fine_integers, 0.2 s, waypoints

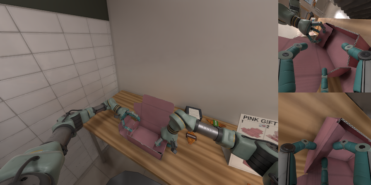R 465 23 861, 3 21 -98, 16 97 21, 47, tips 0 -31 133, 27 15 133, -28 16 133. L 505 223 910, -14 -94 -32, -82 29 -50, 101, tips 0 59 146, 51 -29 147, -50 -29 147. Base. Camera 105 35 1427, 79 32 -52, 38 -93 0
46513,2340,86139,2519,31003,3281,4701,0,-3132,13273,2707,1536,13260,-2775,1606,13307,50456,22292,91042,8967,-19307,12777,10122,0,5878,14641,5091,-2940,14654,-5028,-2944,14731,0,0,0

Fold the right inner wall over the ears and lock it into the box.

46604,2306,84733,2519,31225,1012,4006,0,-2783,13173,2104,1186,13007,-2177,1257,13059,50173,22345,89721,9093,-19127,12565,11423,0,6103,14643,5130,-2949,14652,-7168,-2115,14368,3,8,1
